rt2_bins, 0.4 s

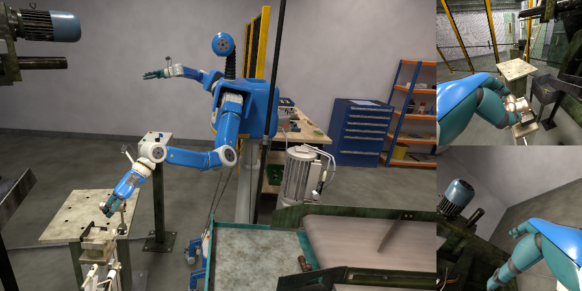R 555 -328 519, 94 29 -15, 25 -93 -28, 96, tips 15 -12 123, 21 106 124, 4 106 125. L 546 729 238, 57 -7 -82, -11 -99 2, 32, tips 15 -23 124, 21 -67 125, 4 -72 125. Base. Camera 313 1461 745, -14 -92 -37, -99 13 5

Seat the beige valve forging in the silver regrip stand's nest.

0 128 129 128 128 128 128 0 128 128 128 128 128 128 128 128 128 130 163 111 128 128 129 209 128 128 128 128 128 128 128 128 128 128 128 128
